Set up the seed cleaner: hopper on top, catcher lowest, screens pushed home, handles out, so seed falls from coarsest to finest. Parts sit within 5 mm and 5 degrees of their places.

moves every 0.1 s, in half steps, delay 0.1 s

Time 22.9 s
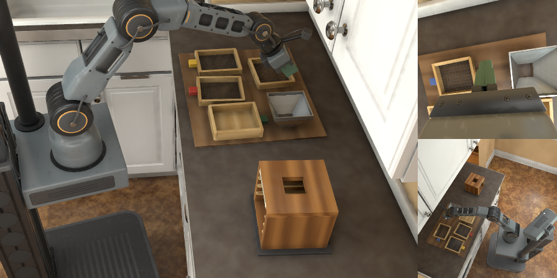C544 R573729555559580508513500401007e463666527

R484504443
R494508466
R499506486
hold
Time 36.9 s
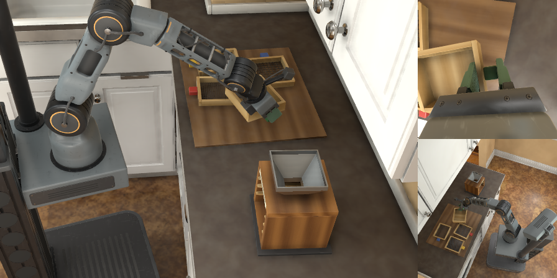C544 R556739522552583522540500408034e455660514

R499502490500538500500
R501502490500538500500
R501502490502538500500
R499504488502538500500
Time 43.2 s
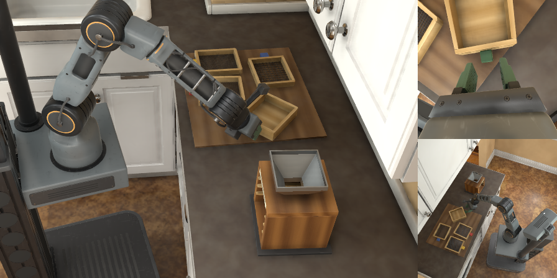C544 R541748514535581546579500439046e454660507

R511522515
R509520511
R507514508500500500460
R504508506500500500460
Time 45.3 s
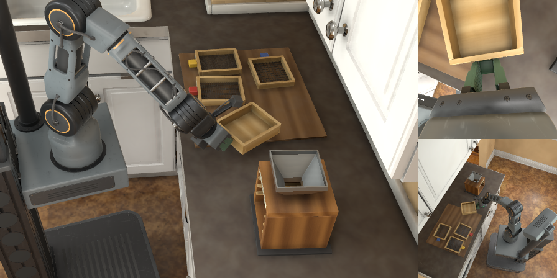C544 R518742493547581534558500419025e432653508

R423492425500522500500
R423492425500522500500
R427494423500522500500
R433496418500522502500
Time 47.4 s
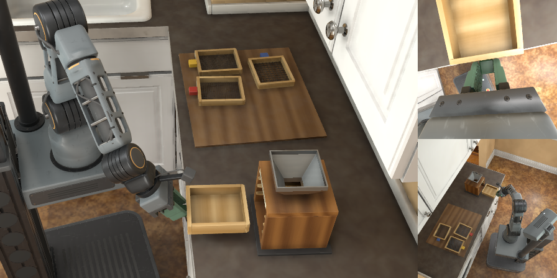C544 R495743439558582503504500400025e430654498

R532536502
R538514504
R534502504
R534498502
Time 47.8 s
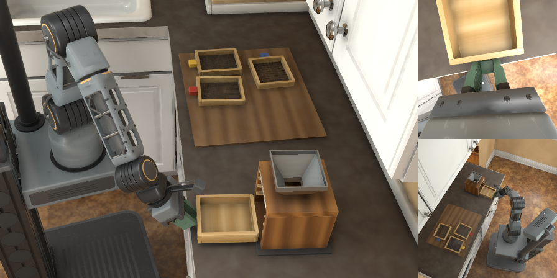C544 R503751440558582502504500400025e436657493

R546498503
R560498504
R570500505
R578500505
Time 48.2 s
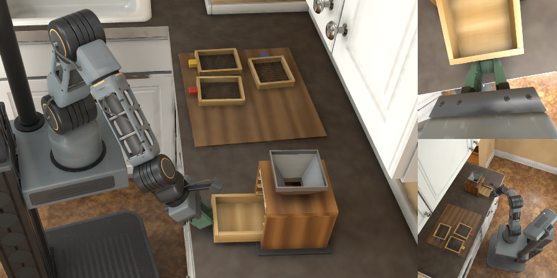C544 R514751440557582502504500400025e442659490

R581500507
R576500505
R562498504
R548498503
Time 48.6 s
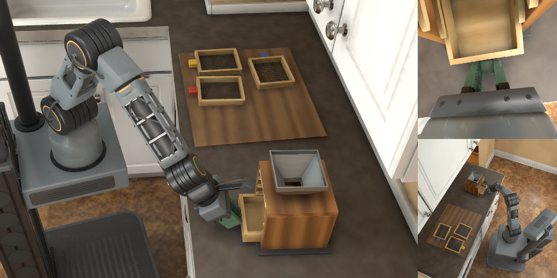C544 R531752441557582502504500400025e451664488

R532498502
R522498503
R514498501
R508500499500500500521
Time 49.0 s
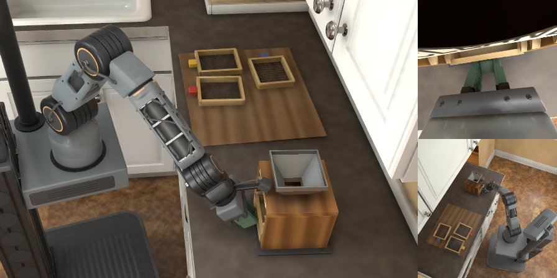C544 R537752441558582502504500400025e453665487

hold
hold
hold
hold
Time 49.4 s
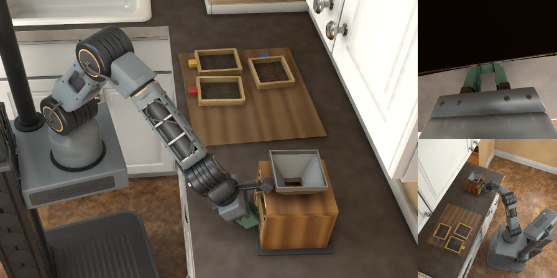C544 R538751441557582502504500400036e454665487

hold
hold
hold
R484496501
R466490504
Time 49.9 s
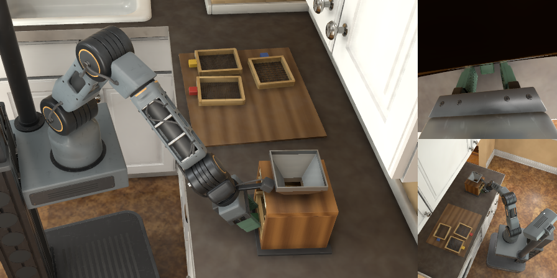C544 R538752441557582502504500400046e454665487

R455482523
R455478547
R463474575
R470472592
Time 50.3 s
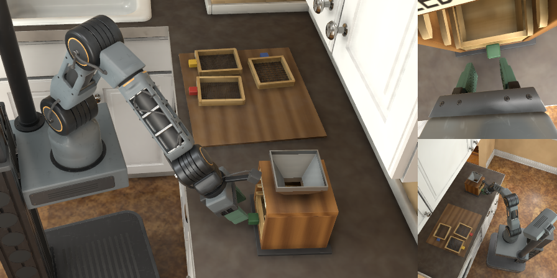C544 R529747449558582502504500400046e444658495

R475474602500500500500
R477476604
R478476602
R476478602
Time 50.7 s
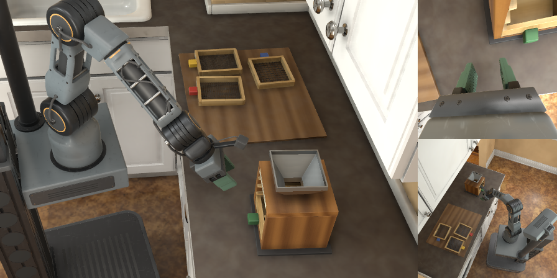C544 R524742468558582502504499400046e435654505

R475480604
R475482604
R475484604502498500500
R473486604502496500500
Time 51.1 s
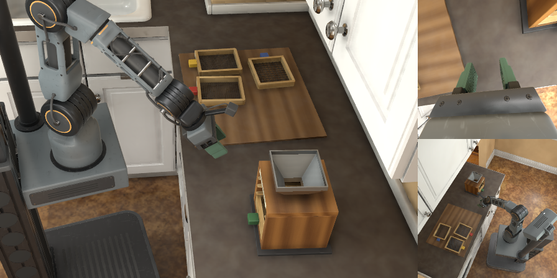C544 R518737493558582501504499400046e419652515

R471488606502496500500
R471488606502494500500
R473490604502494500500
R471494604502494500500
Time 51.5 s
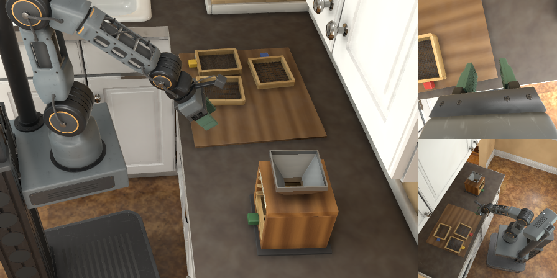C544 R513735513558582503506500400046e410652515

R471496608502494500500
R471498608502494502500
R471500606500494502500
R469502606
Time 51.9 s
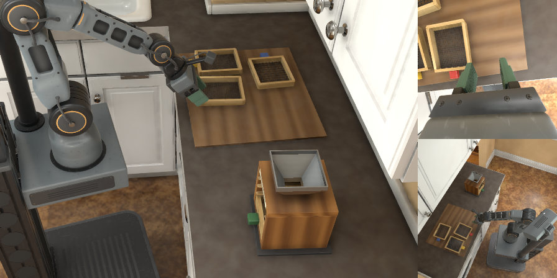C544 R507734536558581506510500400046e407653510

R469504606502496502500
R471506606
R471506606
R469508606
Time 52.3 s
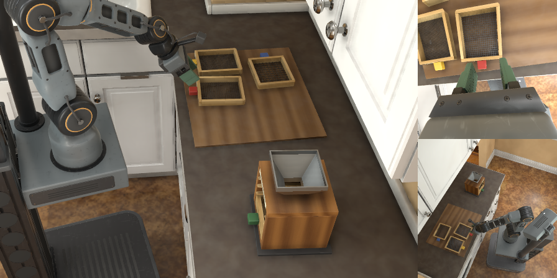C544 R500735562557582507512500401046e416652511

R469510606
R471514604
R474518600
R480522591
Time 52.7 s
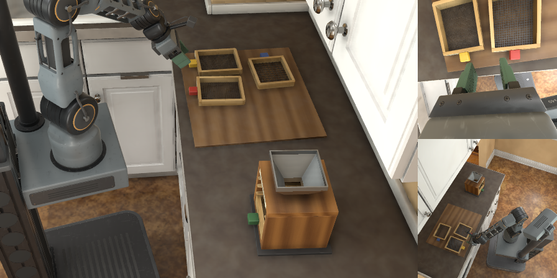C544 R494737582557582507512500401046e423652519

R496530564
R513538539
R519534519
R518528507
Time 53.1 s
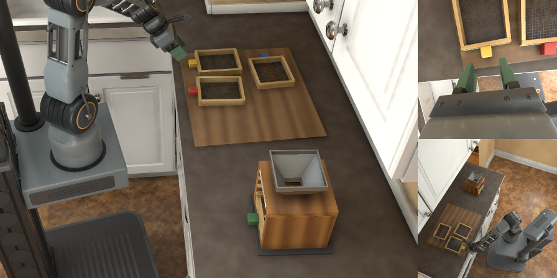C544 R493743596557582507512500401046e429654532

R512516501
hold
hold
hold
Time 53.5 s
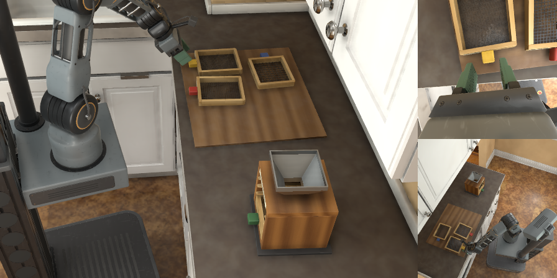C544 R496747597557582507512500401046e432655535

hold
R512514499
R522526499
R524528500500502500500
R516522501500502500460
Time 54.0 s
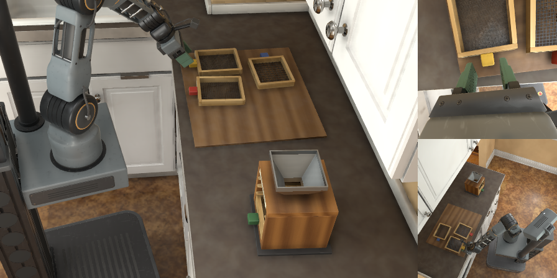C544 R499751597557582507512500401046e434657538

R508514501500500500460
R504504500500500500460
R502500500
R502500500500500500462
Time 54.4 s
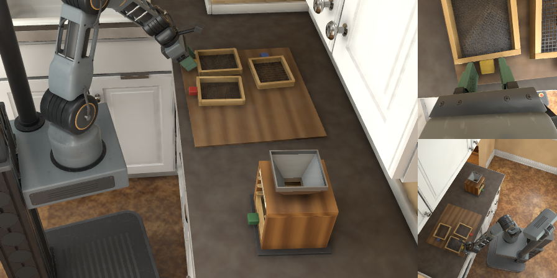C544 R501753597557582507512500401034e436658539

hold
hold
hold
hold
R500480498
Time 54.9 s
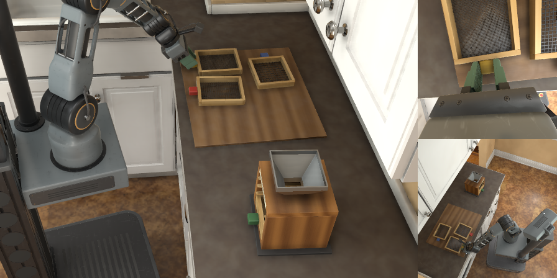C544 R501753597557582507512500401025e436658539

R499460492
R502440470
R506432443
R507436419
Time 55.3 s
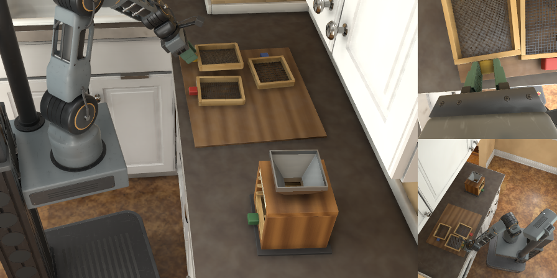C544 R501743593557582507512500401025e433655534

R506448407
R508464401
R507476397
R505484393
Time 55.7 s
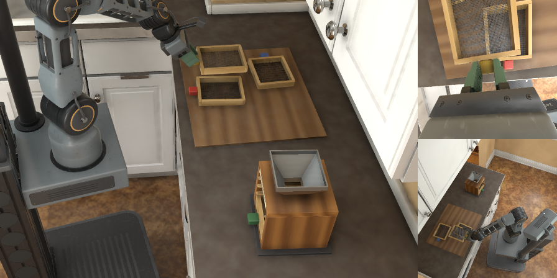C544 R502733572557582507512501401025e422652517

R505490393
R505496393
R505500391498502498500
R503500392
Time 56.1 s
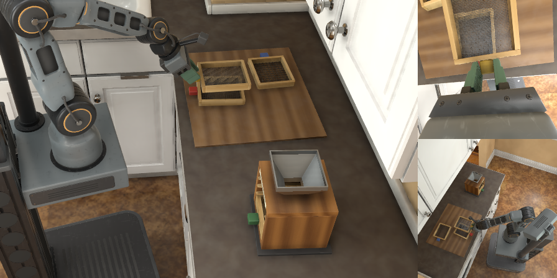C544 R502732549557582508512501401025e409653508

R503500390498504498500
R501502392
R499502392498504500500
R497502394498506500500
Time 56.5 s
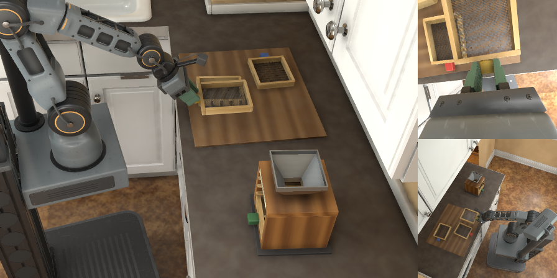C544 R502732526557582507511501401025e398655510

R495504394498506500500
R491506394498506500500
R489506390
R485506389500504500500
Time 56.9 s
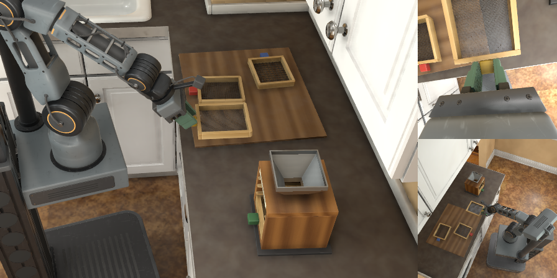C544 R499733500558582505507501400025e398655522

R483508391500504502500
R483508391498504502500
R485510393
R487510393
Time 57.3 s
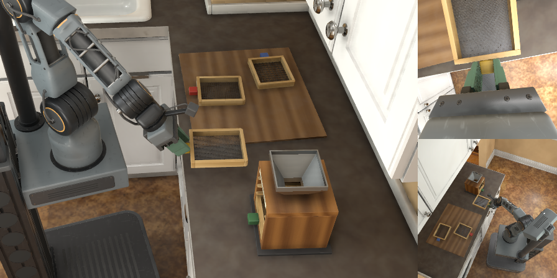C544 R496734480557582504505501400025e406654524

R487510393500502500500
R491512392
R495514392
R502516400
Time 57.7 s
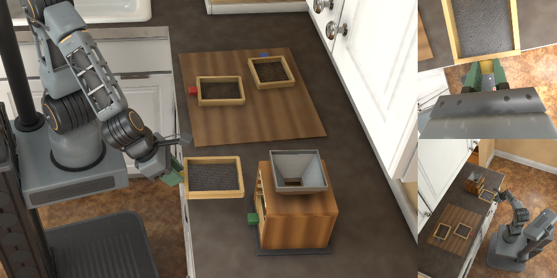C544 R493736457558582503505501400025e419652516

R506514413
R512510441
R514508465
R511504485
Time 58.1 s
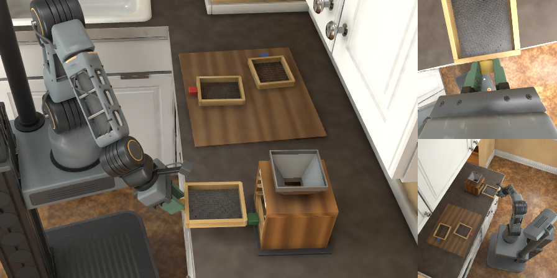C544 R494739440558582503505501400025e428654501

hold
R502500500
hold
hold
R516506501
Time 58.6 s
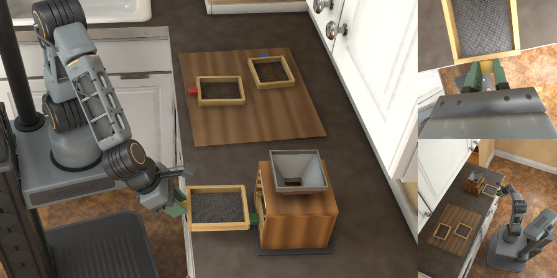C544 R495739439558582503505501400025e429654500

R532510502
R538508502
R536502502
R534498502
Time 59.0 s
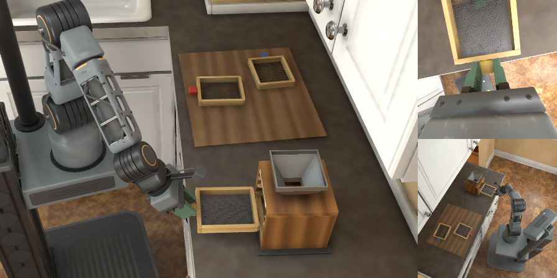C544 R501741440557582503505501400025e431655498

R534498502
R546500505
R567502506
R578500505
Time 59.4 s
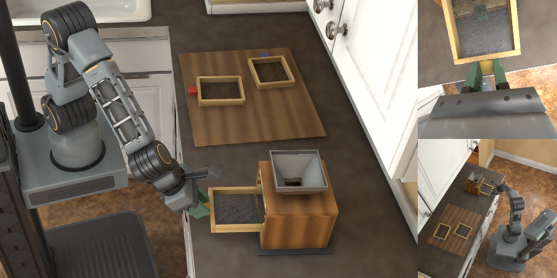C544 R510741440557582503504501400025e435656496

R583500507
R583500507
R581502507
R567502506
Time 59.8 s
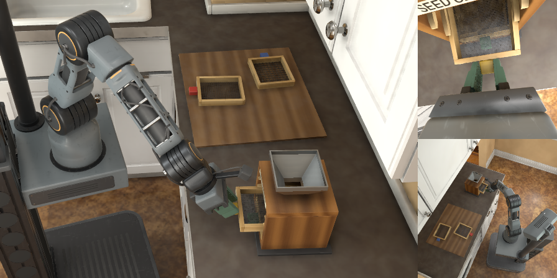C544 R529741441557582503504501400025e446660491

R552502505502500498500
R536500504
R526500502
R518500501
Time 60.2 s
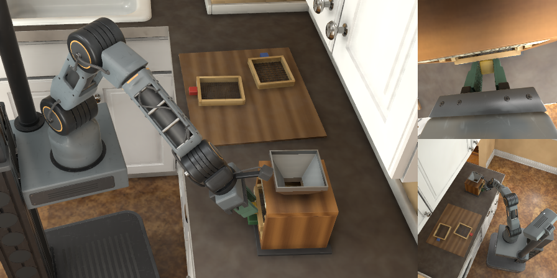C544 R536741441557582503504501400025e450662490

R512500501500500500521
hold
hold
hold
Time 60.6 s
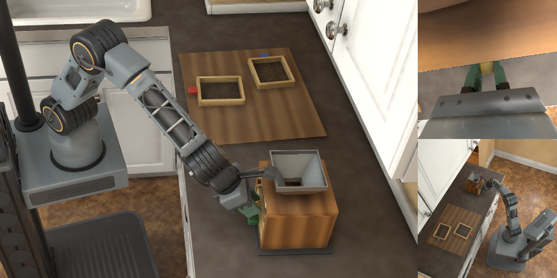C544 R538741441557582503504501400030e451663489

hold
hold
hold
hold
R480496499
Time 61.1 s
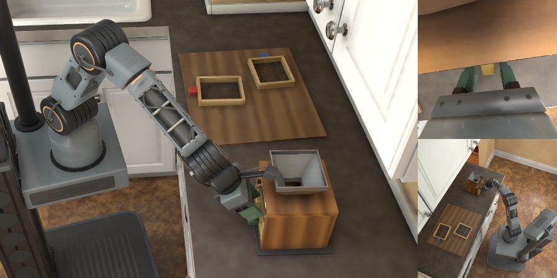C544 R538741441557582503504501400046e451663489

R462490502
R452484525498498500500
R449484551
R455484579
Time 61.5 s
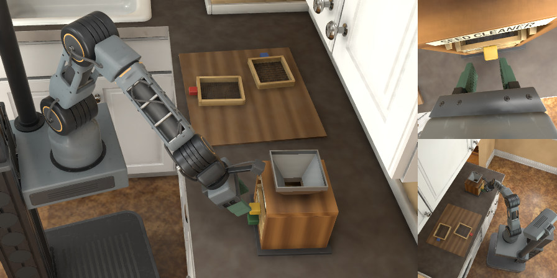C544 R529738447557582503505501400046e443658495

R464486595500498502500
R469488604
R469488606
R469488604
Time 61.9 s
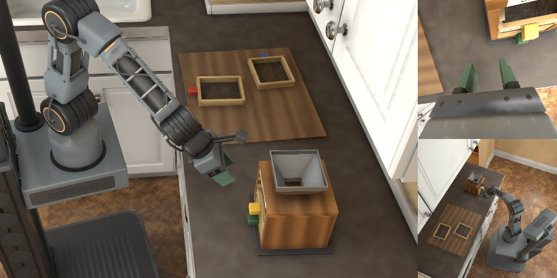C544 R522735469557582503505500400046e431653508

R469490604
R467492604
R467494604
R467496604
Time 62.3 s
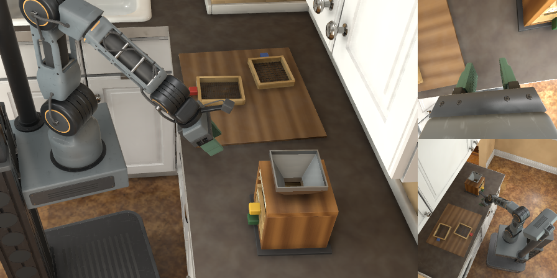C544 R515734492556582503505500400046e416652516

R465496604
R465498604
R465500604
R466502600
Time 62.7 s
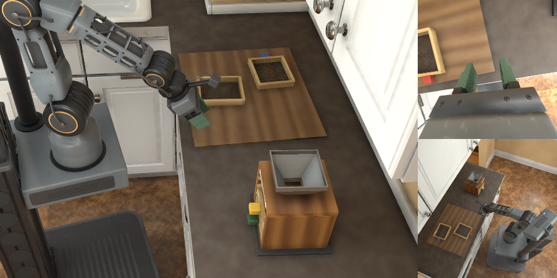C544 R508733512556583503505500400046e406653516

R466504598502498500500
R464506599
R464508601
R462510601
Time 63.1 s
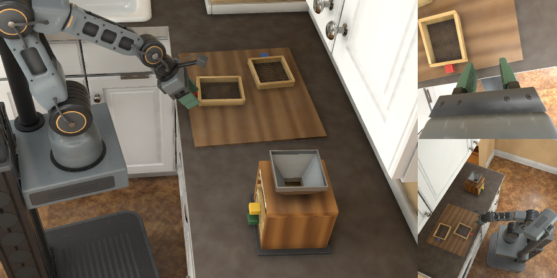C544 R501734533556582503506499400046e400654509

R463514603502500502500
R466518600
R474524594
R492534569
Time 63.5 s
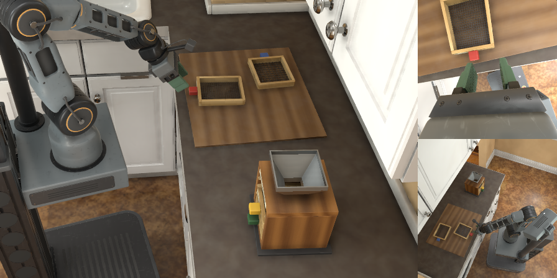C544 R494738554556583503505500400046e408653505

R511540543
R519538521
R518528507
R510516501
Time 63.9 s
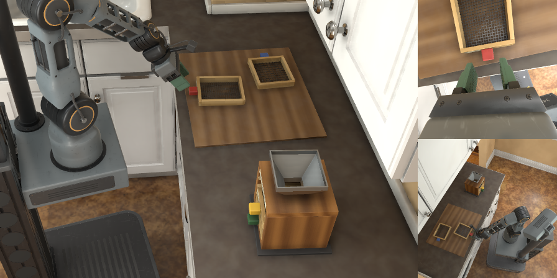C544 R496746562556583503505500400046e419652513

hold
hold
R502500500
hold
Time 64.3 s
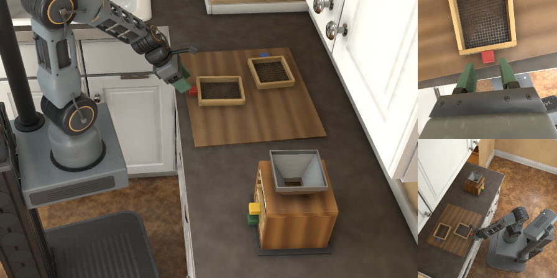C544 R496747562556583503505500400046e420652515

hold
hold
R508508499
R516516499
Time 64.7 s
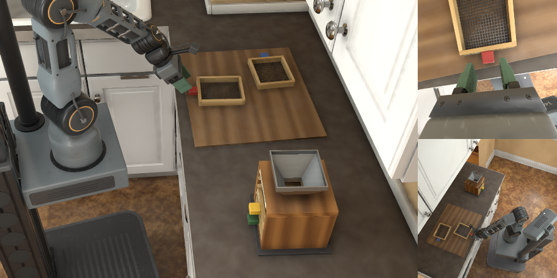C544 R497747562556583503505500400046e421652515

R518522499
R516522499
R514518501
R510514501500500500460
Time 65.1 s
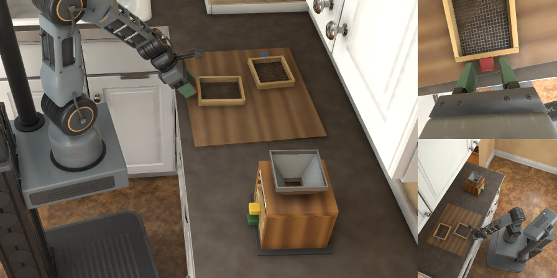C544 R501752562556583503505500400046e425652519

R504508500500500500460
R502502500500500500460
hold
R502500500500500500460
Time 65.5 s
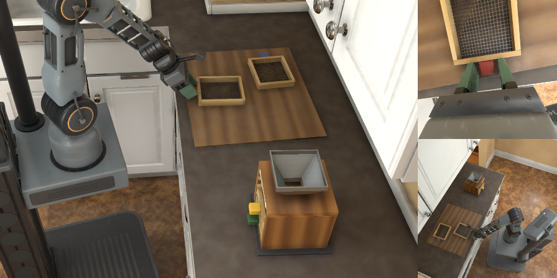C544 R502753562556583503505500400036e427652521

R500500500
hold
hold
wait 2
R500482498
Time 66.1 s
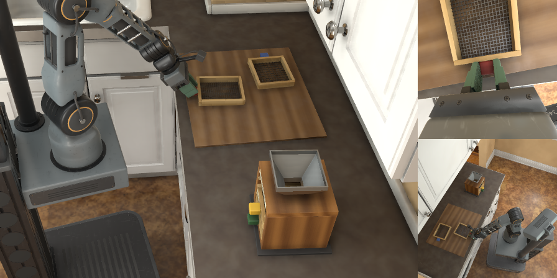C544 R502753562556583503505500400025e427652521

R499464492
R500452464
R500450434
R500456410
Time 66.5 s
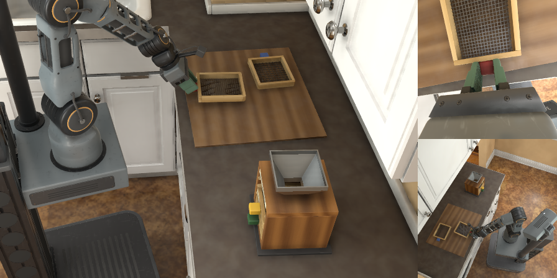C544 R501745557556583503506500400025e418652513

R502464400
R503468398
R506470399498502498500
R506474403
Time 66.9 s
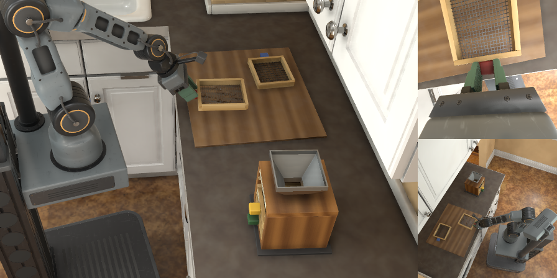C544 R501738536556583504506501400025e403654509

R504476406
R502480404
R500484402
R495490398
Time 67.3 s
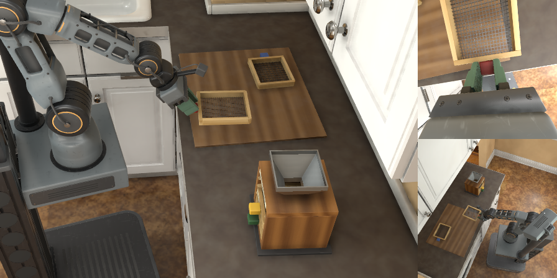C544 R501733515556583504505501400025e396656516

R489494392496502500500
R483498391
R481500389
R481500389
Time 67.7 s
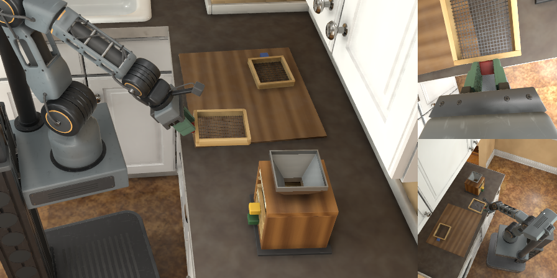C544 R498731493556582503505500400025e401655524

R481500391
R481500389
R483500389500500502500
R489500388
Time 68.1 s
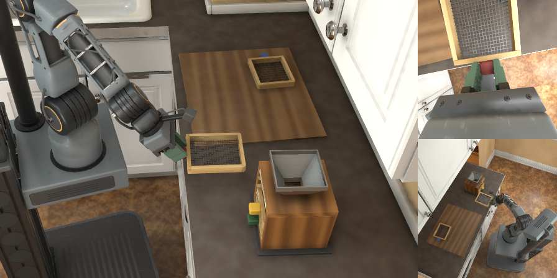C544 R494731472557582503505500400025e410653524

R495502390500502502500
R501504398
R508506409
R514506437
